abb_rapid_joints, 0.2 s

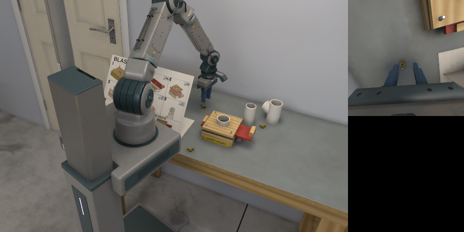R joints -23 49 -24 104 34 34 63, 564 45 74, 0 0 -100, -100 -8 0, 34. Torso joints 597. Base. Camera -551 -699 944, 61 52 -59, 66 -75 2
MoveAbsJ [-23.4,49.1,-24.3,104.2,33.6,34.2,63.3], vmax, fine, tool0;
g_MoveTo 33.9;
Set_torso [596.6];
Set_base [0.0,0.0,0.0];

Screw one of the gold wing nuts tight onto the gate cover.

MoveAbsJ [-24.2,52.3,-23.5,101.2,34.8,33.6,65.5], vmax, fine, tool0;
